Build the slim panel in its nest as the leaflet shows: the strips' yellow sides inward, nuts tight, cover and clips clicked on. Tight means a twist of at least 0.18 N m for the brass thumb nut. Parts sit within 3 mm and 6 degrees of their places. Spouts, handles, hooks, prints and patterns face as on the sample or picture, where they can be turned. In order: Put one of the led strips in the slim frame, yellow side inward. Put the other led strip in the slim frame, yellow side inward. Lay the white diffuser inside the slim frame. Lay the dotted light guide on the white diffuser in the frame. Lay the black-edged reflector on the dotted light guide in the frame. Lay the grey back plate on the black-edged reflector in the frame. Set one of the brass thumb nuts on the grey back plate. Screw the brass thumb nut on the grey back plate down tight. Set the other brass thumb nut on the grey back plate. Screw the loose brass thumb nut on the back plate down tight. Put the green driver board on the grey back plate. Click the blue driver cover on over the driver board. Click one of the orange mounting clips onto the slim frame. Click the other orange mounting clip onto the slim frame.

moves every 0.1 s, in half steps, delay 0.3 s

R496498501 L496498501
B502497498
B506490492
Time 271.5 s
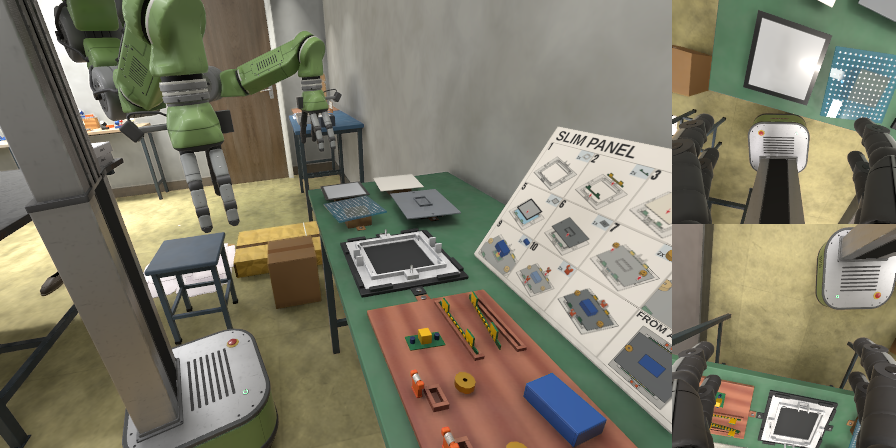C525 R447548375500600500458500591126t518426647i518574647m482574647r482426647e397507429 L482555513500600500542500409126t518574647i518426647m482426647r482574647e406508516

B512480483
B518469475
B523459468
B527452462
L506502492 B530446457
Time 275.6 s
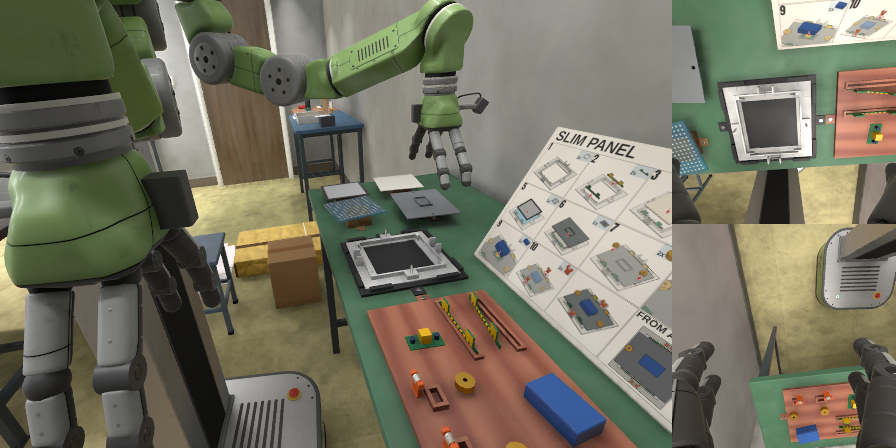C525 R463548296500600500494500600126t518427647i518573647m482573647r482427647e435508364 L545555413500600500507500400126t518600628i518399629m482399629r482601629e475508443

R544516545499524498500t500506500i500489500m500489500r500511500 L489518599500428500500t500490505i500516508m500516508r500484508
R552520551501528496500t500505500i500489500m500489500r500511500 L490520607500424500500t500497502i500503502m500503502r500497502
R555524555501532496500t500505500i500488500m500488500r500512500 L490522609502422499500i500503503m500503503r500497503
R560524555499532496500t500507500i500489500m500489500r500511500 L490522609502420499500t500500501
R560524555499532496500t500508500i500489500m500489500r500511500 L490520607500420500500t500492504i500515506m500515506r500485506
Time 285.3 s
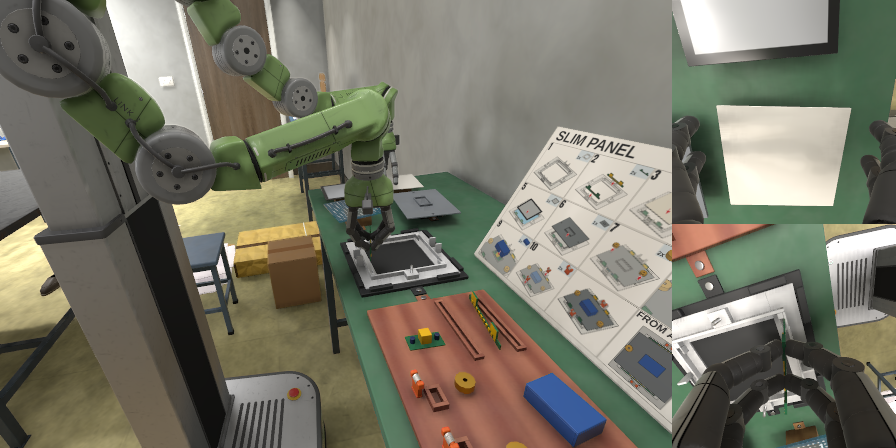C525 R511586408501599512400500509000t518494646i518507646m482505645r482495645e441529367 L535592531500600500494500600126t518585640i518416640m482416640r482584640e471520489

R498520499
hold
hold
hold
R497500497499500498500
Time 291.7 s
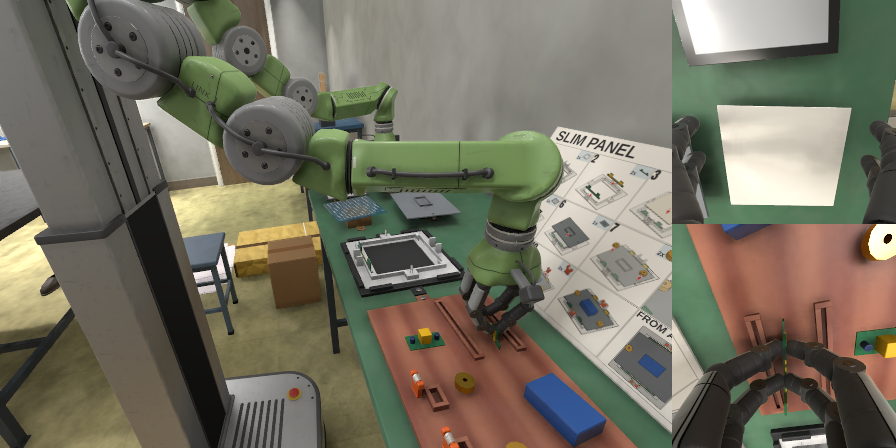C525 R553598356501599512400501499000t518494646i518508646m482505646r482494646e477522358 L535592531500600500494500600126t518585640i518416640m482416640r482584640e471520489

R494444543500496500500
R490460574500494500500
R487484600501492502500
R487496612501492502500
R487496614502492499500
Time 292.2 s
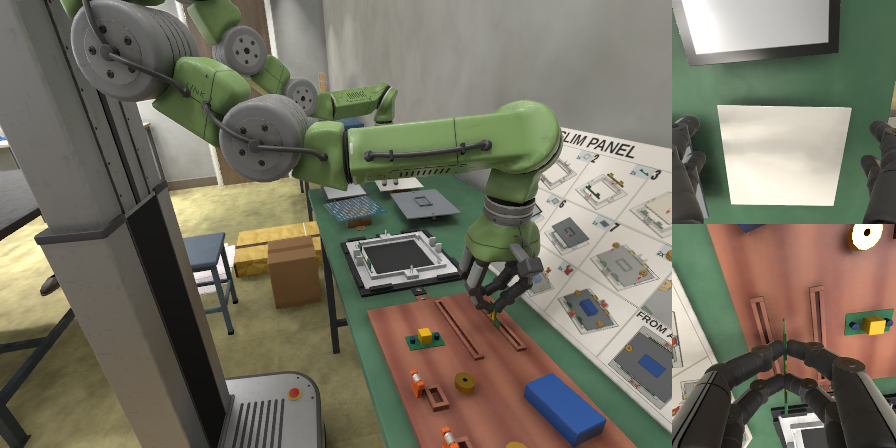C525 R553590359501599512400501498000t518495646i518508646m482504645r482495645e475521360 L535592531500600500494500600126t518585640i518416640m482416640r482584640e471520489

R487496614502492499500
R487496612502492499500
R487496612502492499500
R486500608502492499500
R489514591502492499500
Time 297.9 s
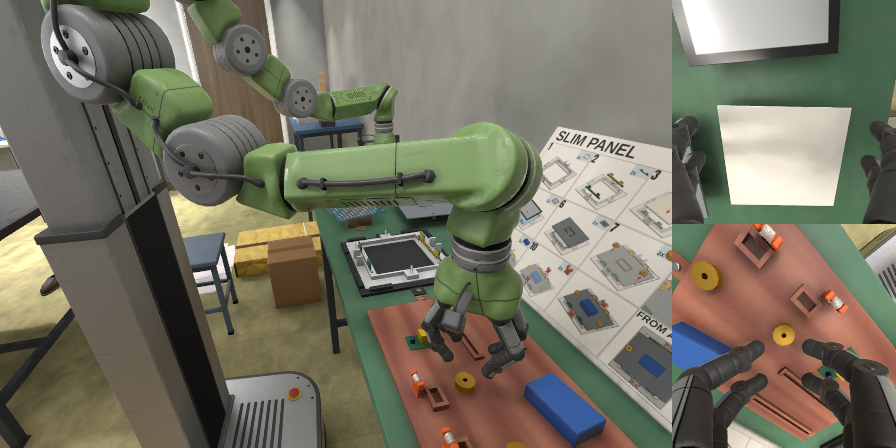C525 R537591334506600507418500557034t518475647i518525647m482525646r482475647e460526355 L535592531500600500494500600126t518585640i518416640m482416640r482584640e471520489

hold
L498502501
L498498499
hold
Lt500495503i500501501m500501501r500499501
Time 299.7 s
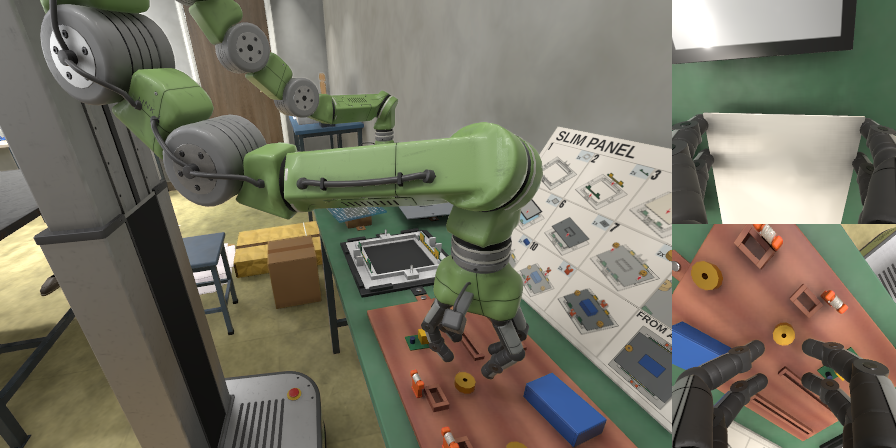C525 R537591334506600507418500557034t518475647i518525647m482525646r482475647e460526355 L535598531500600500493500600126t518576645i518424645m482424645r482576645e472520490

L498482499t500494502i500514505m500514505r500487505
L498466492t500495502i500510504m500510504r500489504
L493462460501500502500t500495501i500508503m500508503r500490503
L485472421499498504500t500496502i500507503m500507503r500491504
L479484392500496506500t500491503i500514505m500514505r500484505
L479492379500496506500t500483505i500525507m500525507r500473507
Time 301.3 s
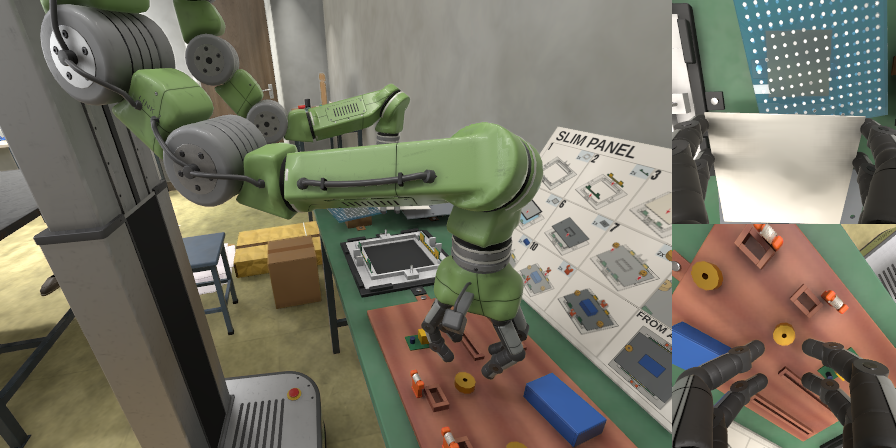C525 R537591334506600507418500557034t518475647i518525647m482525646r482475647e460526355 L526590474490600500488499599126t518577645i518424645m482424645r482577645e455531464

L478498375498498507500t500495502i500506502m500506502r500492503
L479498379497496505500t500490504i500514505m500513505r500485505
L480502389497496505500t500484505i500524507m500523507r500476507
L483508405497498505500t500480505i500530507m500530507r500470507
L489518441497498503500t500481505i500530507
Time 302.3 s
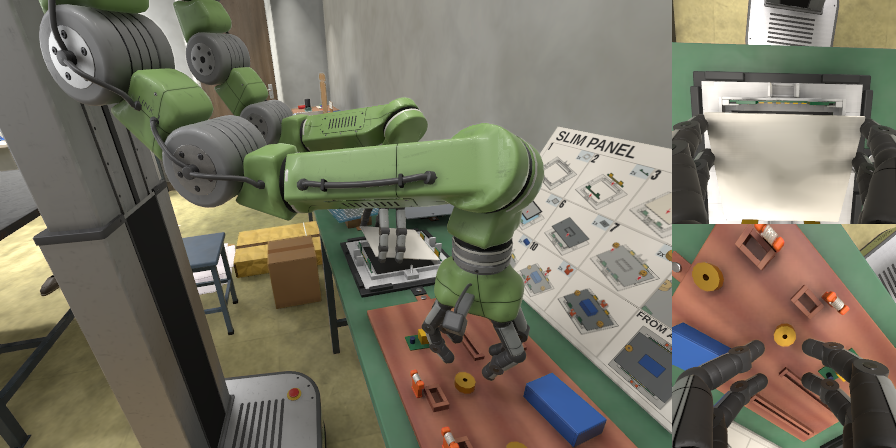C525 R537591334506600508418500557034t518475647i518525647m482525646r482475647e460526355 L517592418480598498484499599126t518576645i518423645m482424645r482576645e458530450

L499498502499500498500t500493503i500511504m500511504r500489504
L499502502500500494500t500495502i500508503m500507503r500492503
L497504503501500489500t500496501i500506502m500505502r500494502
L494508502500500492500t500492503i500511504m500511504r500489504
L496510501t500488504i500519506m500518506r500482506
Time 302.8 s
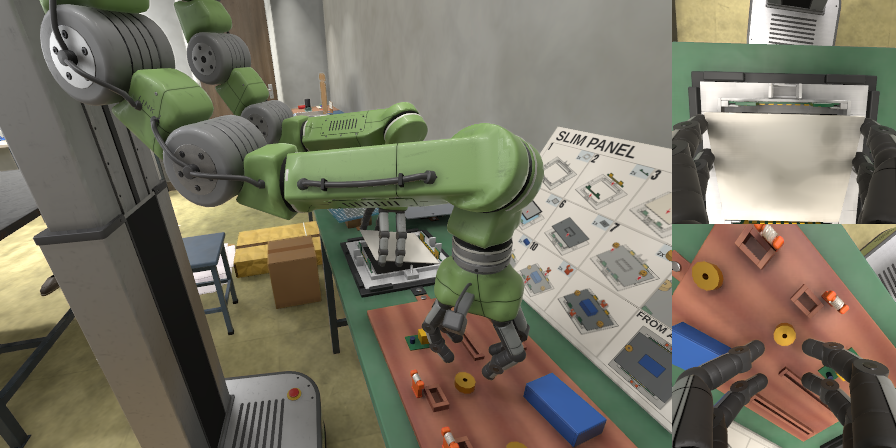C525 R537591334506600508418500557034t518475647i518525647m482525646r482475647e460526355 L517594418480598497484500599126t518577645i518423645m482423645r482577645e458530450

L499510502t500484505i500524507m500523507r500476507
L501508502t500484505i500526507m500525507r500475507
L502508501
L501506502i500525507m500524506r500477506
Li500524507m500523506
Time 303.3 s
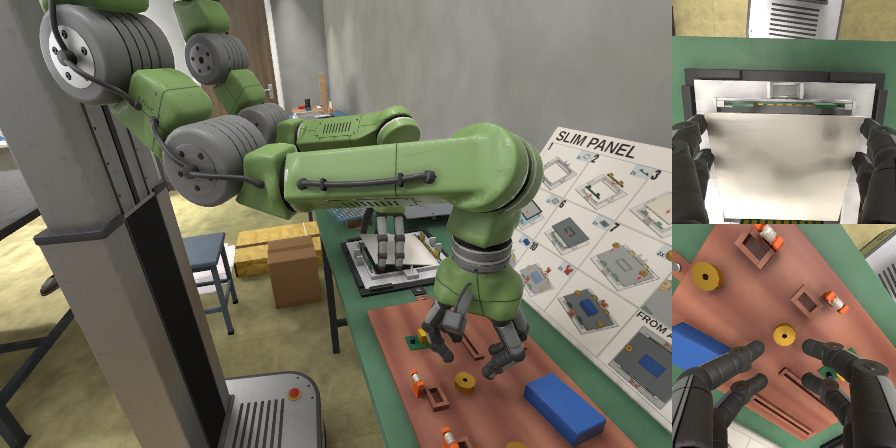C525 R537591334506600508418500557034t518475647i518525647m482525646r482475647e460526355 L517597418485599497484500599126t518576645i518423645m482423645r482576645e455531451

Lt500485504i500523506m500522506r500478506
Lt500486504i500522506m500520506r500479506
hold
Lt500489504i500518506m500516505r500483505
Lt500492503i500512505m500511504r500489504
L499500502t500495502i500509503m500507503r500492503
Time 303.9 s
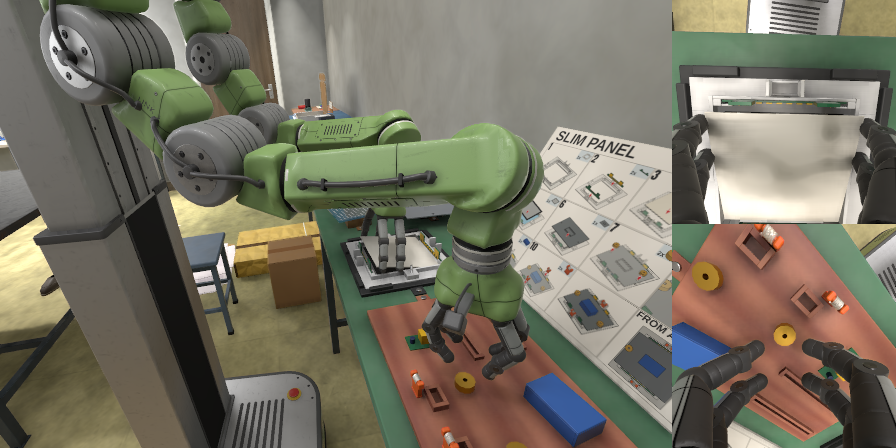C525 R537591334506600508418500557034t518475647i518525647m482525646r482475647e460526355 L517598418485599497483500599126t518577645i518423645m482423645r482577645e456531451

L499500504t500490503i500515505m500513504r500486504
Lt500489503i500517505m500516505r500484505
Lt500488504i500518506m500517505r500483505
Lt500485504i500524506m500522506r500479506
Lt500482505i500528507m500526507r500474507
Lt500491503i500513504m500513504r500487504
Lt500501500i500499500m500499500r500501500
Lt500501499i500499499m500499499r500501499
Lt500502499i500498499m500498499r500502499
Lt500502499i500498499m500498499r500502499
Lt500503498i500497498m500497498r500503498
Lt500506496i500495496m500495496r500506496
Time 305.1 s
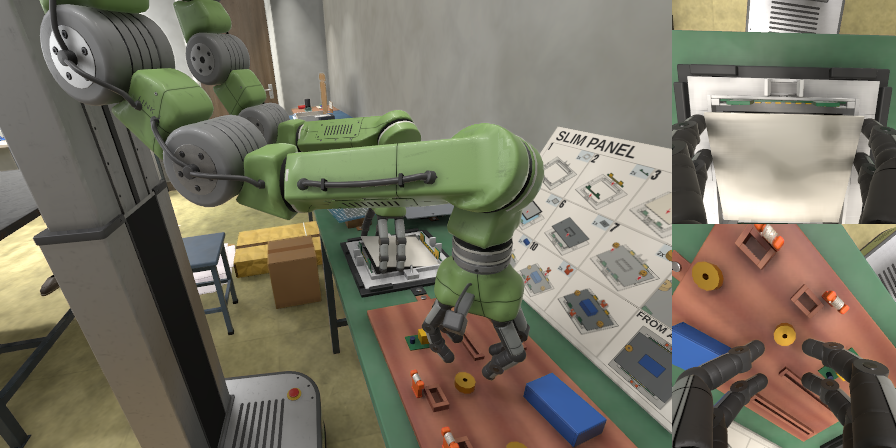C525 R537591334506600508418500557034t518475647i518525647m482525646r482475647e460526355 L517598418485599497483500599126t518578644i518421644m482421644r482578644e456531451

Lt500505497i500496497m500496497r500504497
Lr500503498
Li500499500
Lr500501500
L499488502
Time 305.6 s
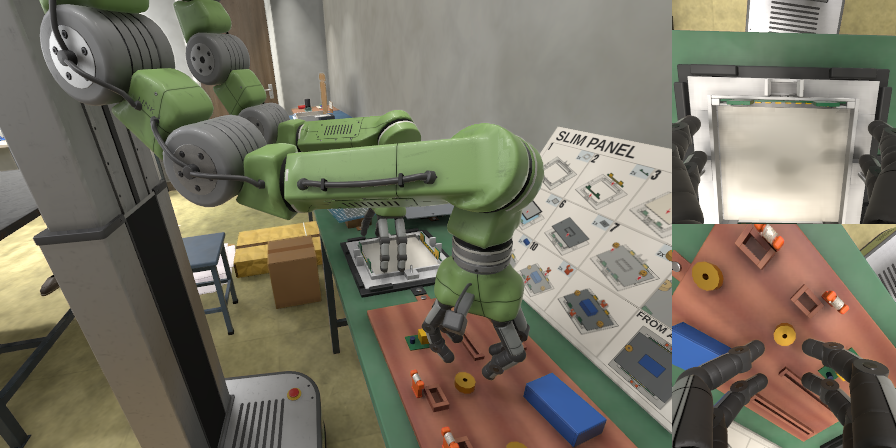C525 R537591334506600508418500557034t518475647i518525647m482525646r482475647e460526355 L517598418485599497483500599126t518585640i518416640m482416640r482584640e456531451

L499468502
L496458507500492500500
L496462516501482498500
L493474533501466498500
L489484555501448496500
L484492575503434495500
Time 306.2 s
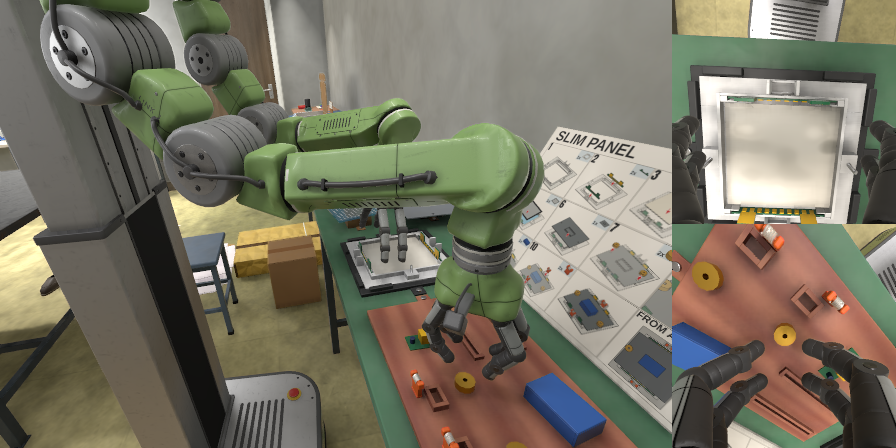C525 R537591334506600508418500557034t518475647i518525647m482525646r482475647e460526355 L517592419486599497480500598126t518585640i518416640m482416640r482585640e455531451

L483496586505426494500
L484496588505422494500
L482498589507422496500
L482498589508422498500
L484498588508422498500
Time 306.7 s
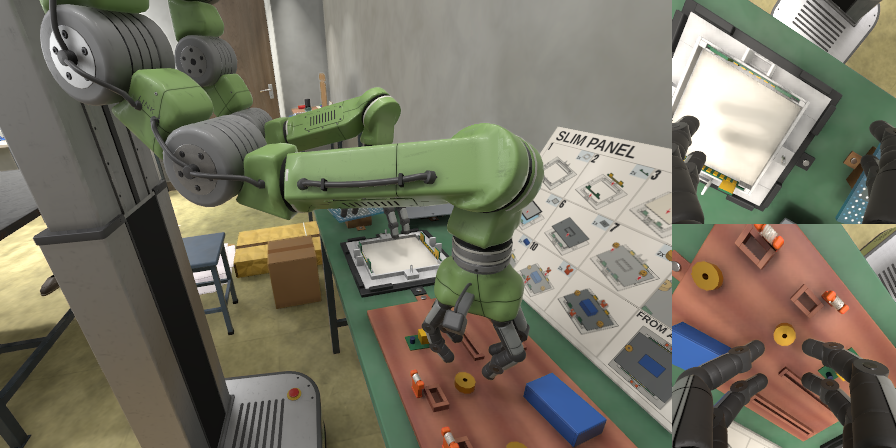C525 R537591334506600508418500557034t518475647i518525647m482525646r482475647e460526355 L515589436493599493431501573126t518585640i518416640m482416640r482585640e445534458

L483496586508422498500
L483496586508422500500
L486500579508430500500
L488504566507440502500
L490510545507456502500
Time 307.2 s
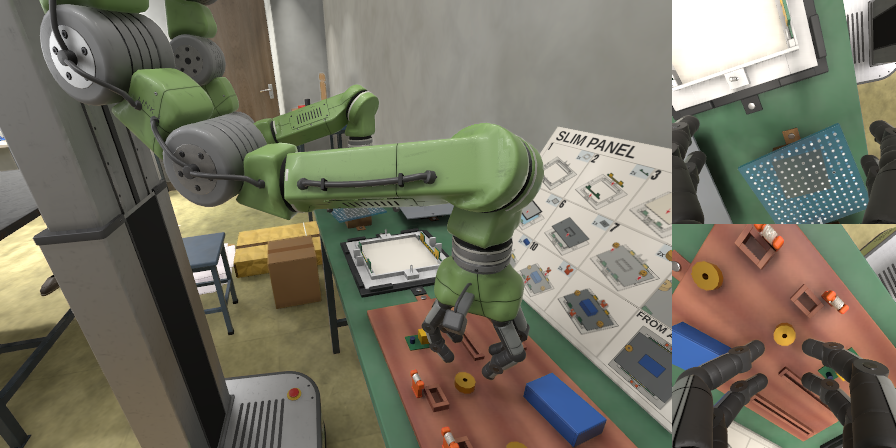C525 R537591334506600508418500557034t518475647i518525647m482525646r482475647e460526355 L511588457500600495401500516126t518585640i518416640m482416640r482585640e435536462

L496518522504476501500
L498518507502490499500
L499510502
hold
hold
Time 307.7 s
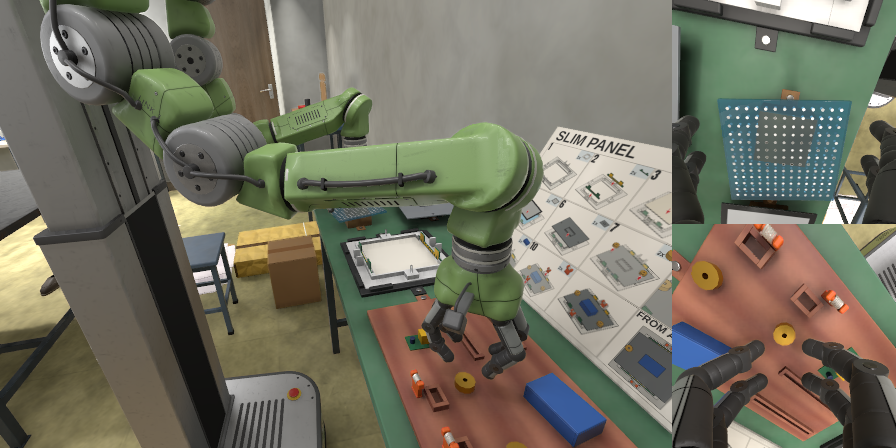C525 R537591334506600507418500557034t518475647i518525647m482525646r482475647e460526355 L509591472500600500405500468126t518585640i518416640m482416640r482585640e433536463

hold
L498510499
L496524499499502498500
L496528499
L498524501
L500514500
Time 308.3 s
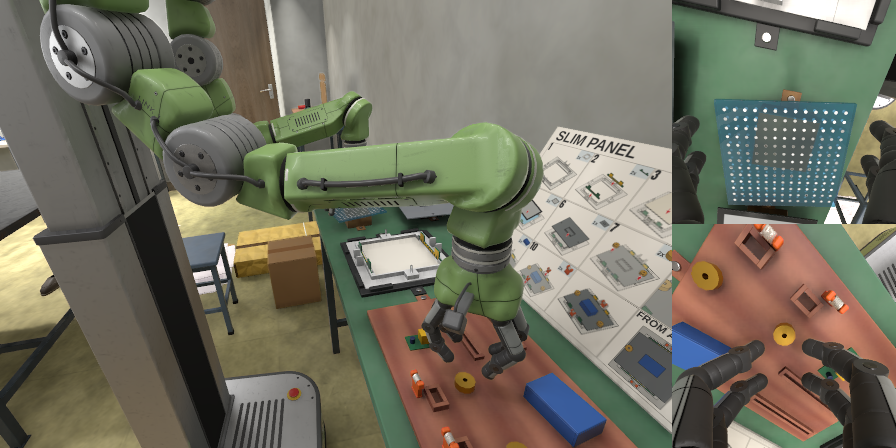C525 R537591334506600508418500557034t518475647i518525647m482525646r482475647e460526355 L509593472500600500405500468126t518585640i518416640m482416640r482585640e432536463

hold
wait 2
Lt500495503i500505503m500504502r500495503
Lm500509506
Lt500496503i500505503r500495503
Lt500497502i500504503m500502502r500495503
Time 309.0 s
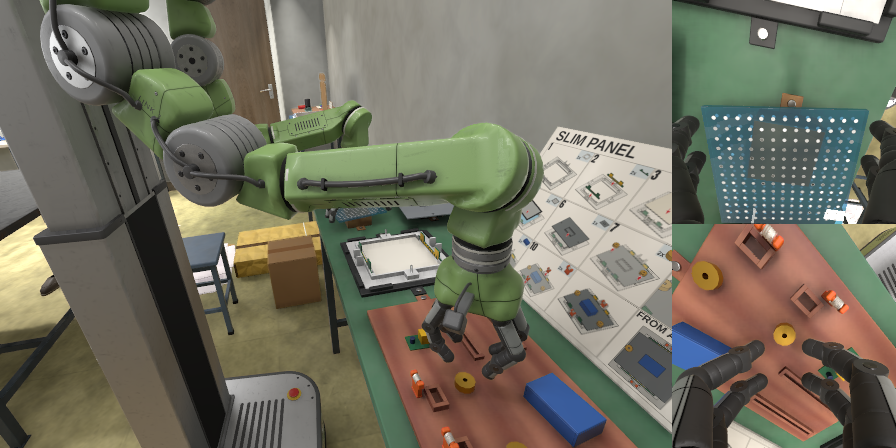C525 R537591334506600507418500557034t518475647i518525647m482525646r482475647e460526355 L509598472501600500405501468126t518585640i518416640m482416640r482585640e431537462

Li500504503m500499500
Lt500497502i500504502m500499499r500501500
Lt500496502i500511504m500511505r500491504
Lt500481505i500533508m500534508r500468508
Lt500467507i500553506m500554507r500446507
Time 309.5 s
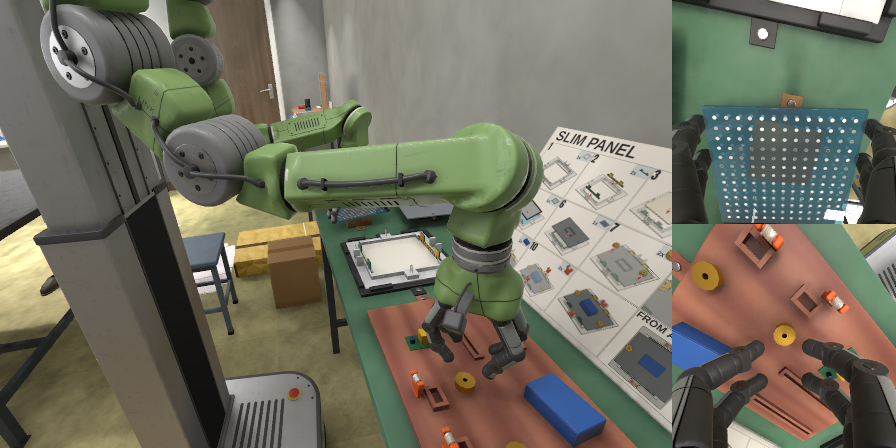C525 R537591334506600508418500557034t518475647i518525647m482525646r482475647e460526355 L509598472501600500405501468126t518579644i518421644m482420644r482579644e431537462

Lt500466507i500553506m500553506r500445507
Lt500469507i500551506m500550506r500448507
Lt500471506i500548506m500548506r500451507
Lt500473506i500544506m500544506r500455507
Lt500477506i500538507m500537507r500461508
Lt500484505i500527507m500526507r500472508
L496492501t500491503i500515505m500515505r500483506
L498474499t500494502i500510503m500510503r500487504
L500464494500508500500t500496502i500508503m500507503r500490504
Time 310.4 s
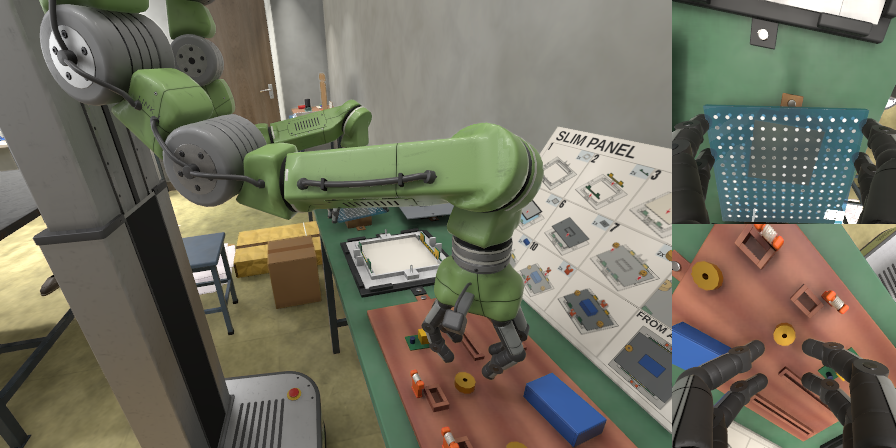C525 R537591334506600508418500557034t518475647i518525647m482525646r482475647e460526355 L509597472501600500405501468126t518578644i518425645m482425645r482578644e432537462

L503466482498520501500t500497501i500506502m500505502r500493503
L506478463496538501500t500498501i500505503m500504502r500494503
L509488439496556499500t500493502i500511504m500510503r500487504
L513494423494570500500t500487505i500522507m500520506r500477507
L515496414492578500500t500484505i500528507m500526507r500472507
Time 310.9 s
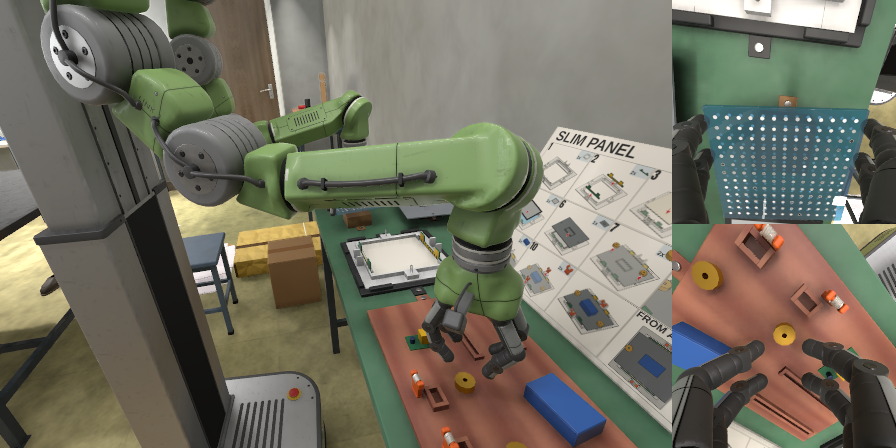C525 R537591334506600507418500557034t518475647i518525647m482525646r482475647e460526355 L509591469500600499402500478126t518579644i518423645m482423645r482579644e432536462

L516496412492580502500t500480506i500533507m500532507r500466508
L516496410492580502500t500479506i500535507m500534507r500464508
L516494412493578504500i500535507m500534507
L516494410493580506500m500533507r500465508
L516496412493580506500t500480506i500533507m500531507r500466508
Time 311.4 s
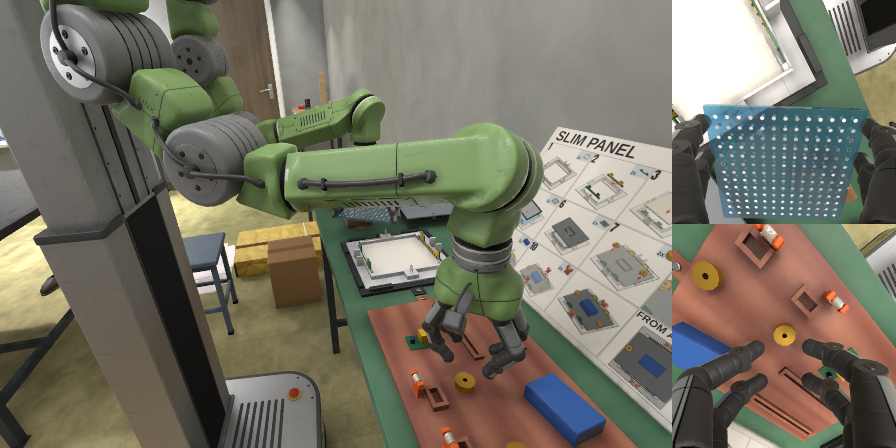C525 R537591334506600507418500557034t518475647i518525647m482525646r482475647e460526355 L513590448497600494410500544126t518577644i518424645m482424645r482577644e437536461

L516496412493578506500t500482505i500530507m500529507r500468507
L514500425495568506500t500483505i500528507m500527507r500471508
L509508445497554503500t500484505i500526507m500525507r500473508
L503520468497536503500t500485504i500525506m500523506r500474507
L500526487498516501500t500486504i500523506m500522506r500475507
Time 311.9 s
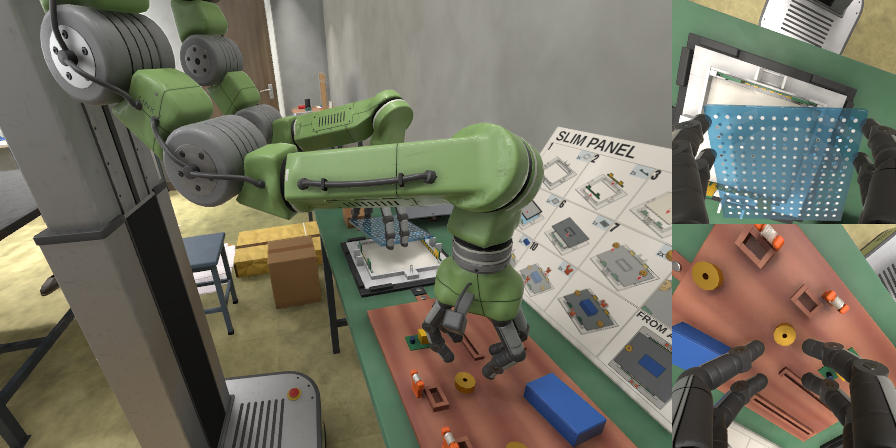C525 R537591334506600507418500557034t518475647i518525647m482525646r482475647e460526355 L517590424487599495462499592126t518578644i518424645m482424645r482577644e451532454

L498522499t500487504i500522506m500520506r500477507
L499510502499500498500t500490504i500518506m500516505r500481506
L499500502t500493503i500513505m500511504r500486505
Lt500495502i500509503m500507503r500490504
Lt500491503i500516505m500514504r500484505
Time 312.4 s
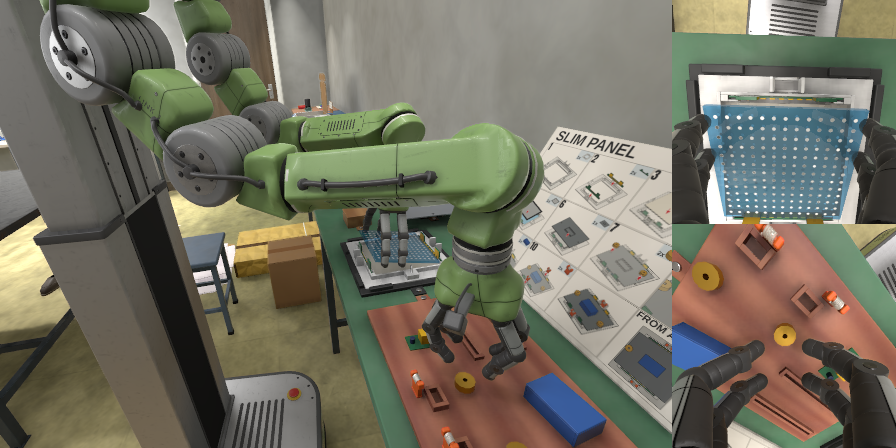C525 R537591334506600508418500557034t518475647i518525647m482525646r482475647e460526355 L518595418484599498483500599126t518578644i518424645m482424645r482578645e457530450

L496500501499500496500t500488504i500521506m500519506r500479506
L497502503501500489500t500487504i500522506m500520506r500478506
L497508503501498489500t500484505i500526507m500524507r500473507
L499512502t500482505i500530507m500528507r500470507
L498514501499500498500t500481505i500532507m500530507r500468507
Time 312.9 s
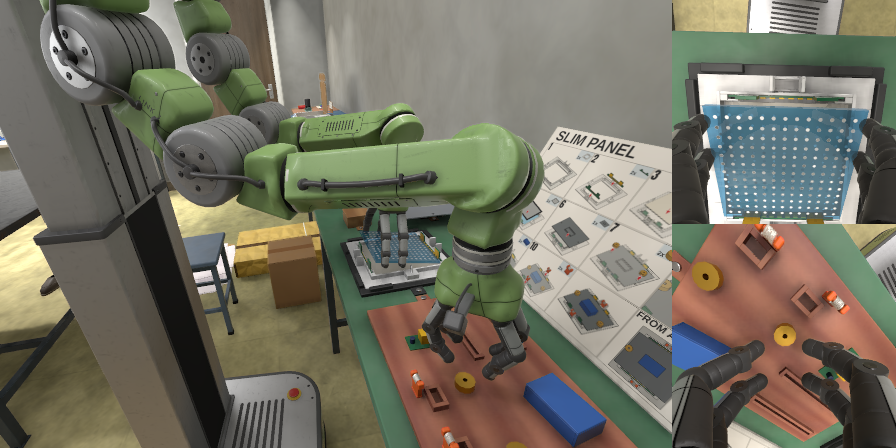C525 R537591334506600508418500557034t518475647i518525647m482525646r482475647e460526355 L518595418486599497484500599126t518578644i518423645m482423645r482577645e457531450

L501508502
L501504502
Lt500485505i500527507m500525507r500474507
Lt500490504i500519506m500517506r500481506
Lt500493503i500514505m500512504r500487505
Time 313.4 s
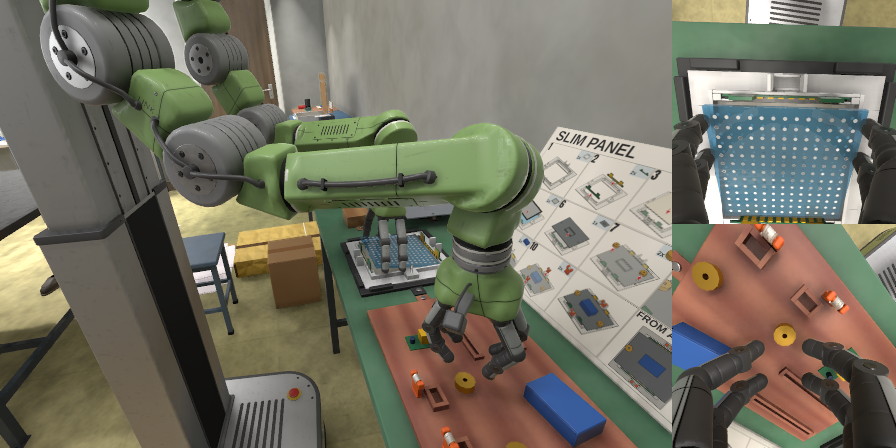C525 R537591334506600508418500557034t518475647i518525647m482525646r482475647e460526355 L519598418490599498483501599126t518577644i518424645m482424645r482577645e454532451

Lt500495502i500510504m500508503r500490504
L499500502t500497501i500505502m500504501r500495502
Lt500499500i500501500m500501500r500499500
Lt500501500i500500499m500499500r500500499
Lt500501500i500499499m500499499r500501499
Lt500502500i500498499m500498499r500502499
Lt500502499i500498499r500503499
Lt500507495i500493495m500493495r500507495
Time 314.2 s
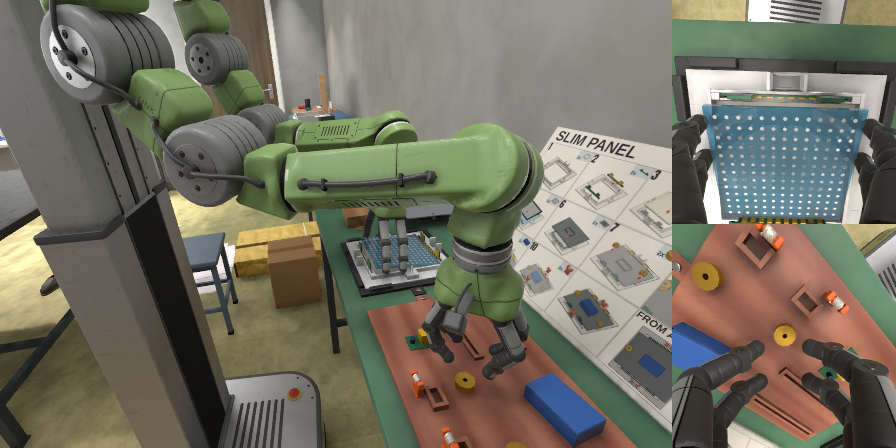C525 R537591334506600508418500557034t518475647i518525647m482525646r482475647e460526355 L519599418490599498483501599126t518579643i518422644m482422644r482579644e454532451

Lt500505496i500495497m500495497r500505497
Lt500503498i500497498r500502498
hold
Lt500499501
L498488501
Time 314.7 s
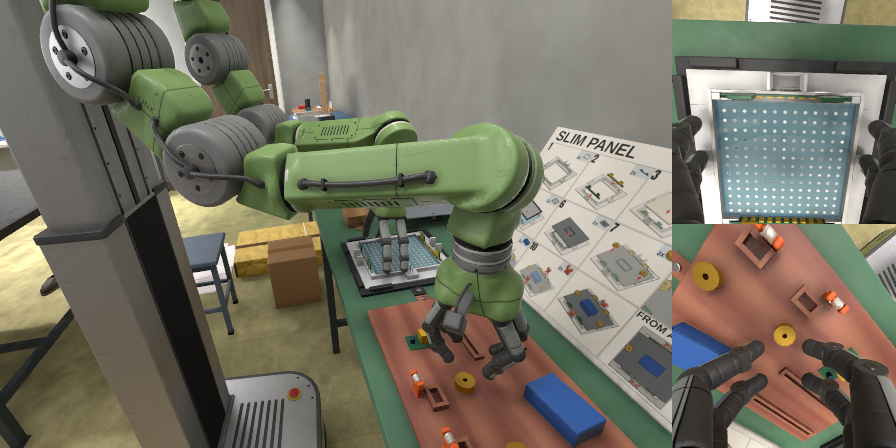C525 R537591334506600508418500557034t518475647i518525647m482525646r482475647e460526355 L519599418490599498483501599126t518585640i518416640m482416641r482584640e454532451

L498470501
L497458511500494500500
L496458530500486500500
L495468560501472498500
L491484592501460498500
L489494614501452498500
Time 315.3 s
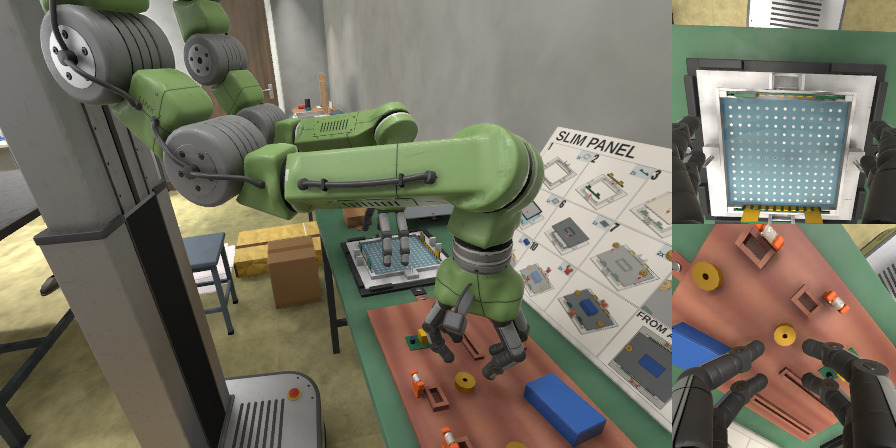C525 R537591334506600508418500557034t518475647i518525647m482525646r482475647e460526355 L519595418490599498483501598126t518585640i518416640m482415640r482584640e454531451

L491498619501450498500
L492498621503450497500
L492498621504450499500
L488498618504450499500
L485498619506450498500
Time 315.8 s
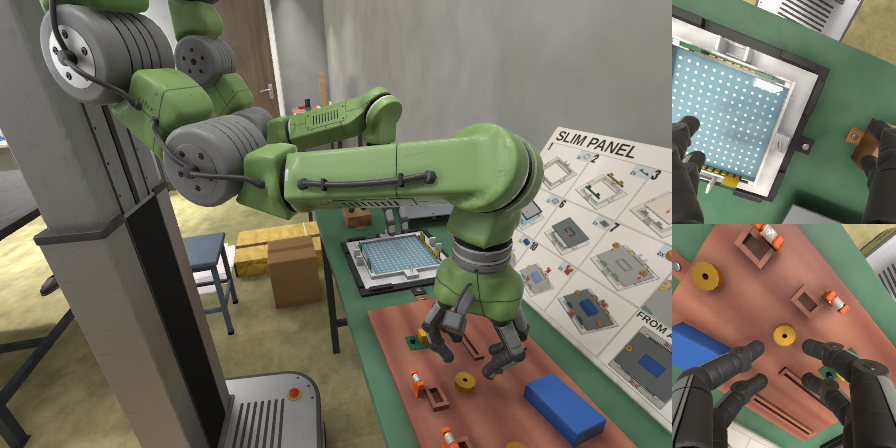C525 R537591334506600508418500557034t518475647i518525647m482525646r482475647e460526355 L517589439493600495452501588126t518585640i518416640m482415640r482584640e445534459

L480496618506450498500
L476496619506448498500
L471498617504448499500
L467498616504450501500
L465498614506450500500
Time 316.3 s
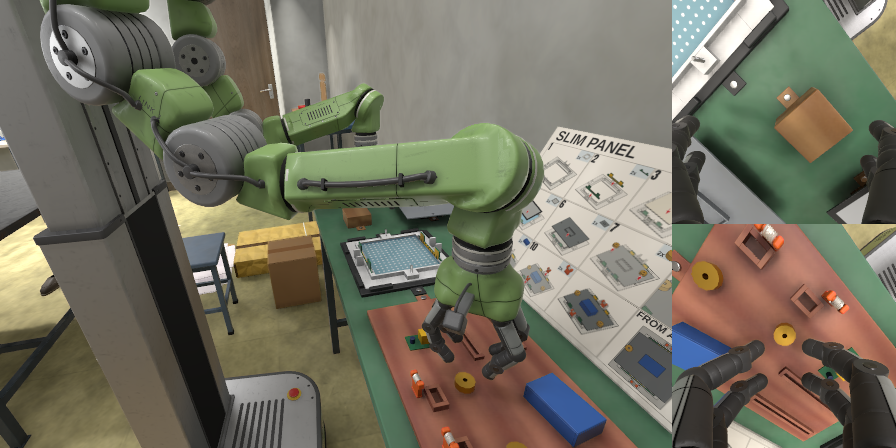C525 R537591334506600508418500557034t518475647i518525647m482525646r482475647e460526355 L515589470497600495418501557126t518585640i518416640m482415640r482584640e440535464

L462496613506450500500
L460498607506452500500
L464500598504456501500
L472508575504466501500
L485518542504480501500
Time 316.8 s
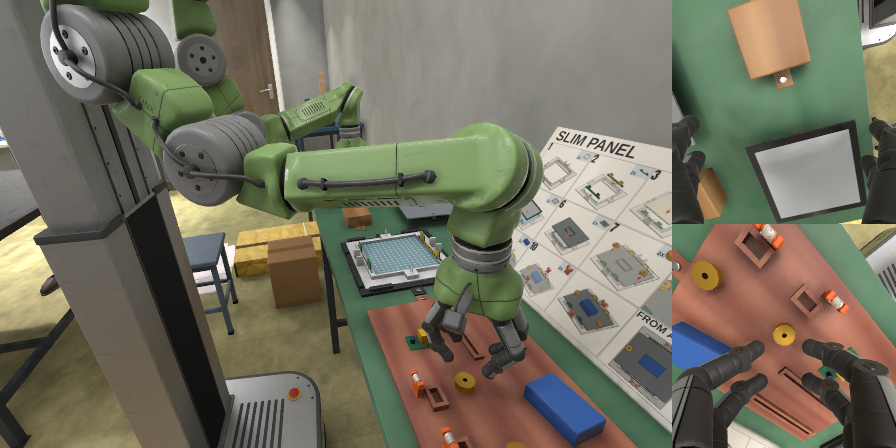C525 R537591334506600508418500557034t518475647i518525647m482525646r482475647e460526355 L506588504500600497400500509126t518585640i518416640m482415640r482584640e439535468

L494522516502490501500
hold
hold
L498498499
hold
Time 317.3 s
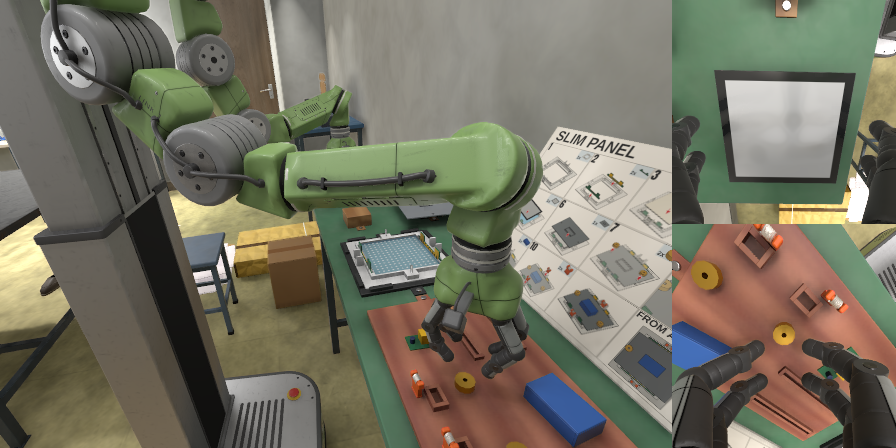C525 R537591334506600507418500557034t518475647i518525647m482525646r482475647e460526355 L500591520500600500401500483126t518585640i518416640m482415640r482584640e440535471

hold
L498516501
L498530499499502498500
L498534499
L498528501
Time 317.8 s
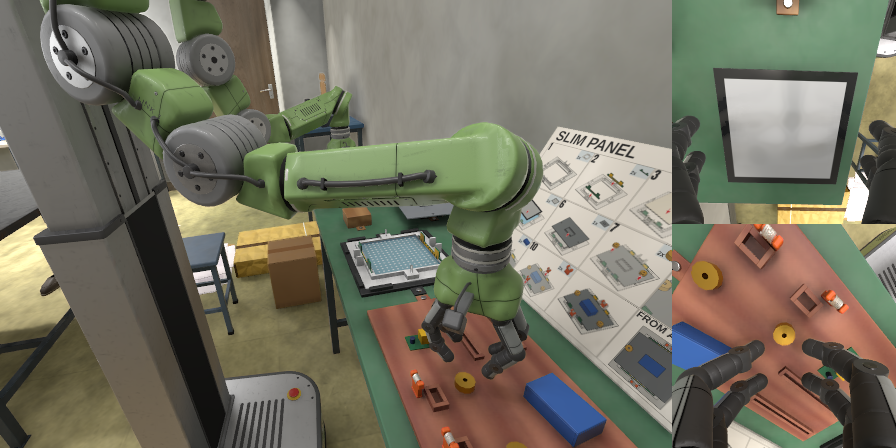C525 R537591334506600507418500557034t518475647i518525647m482525646r482475647e460526355 L500591520500600500401500483126t518585640i518416640m482415640r482584640e440535471

L498516501
hold
L498500499
hold
Lt500498502i500506504m500506504r500494505
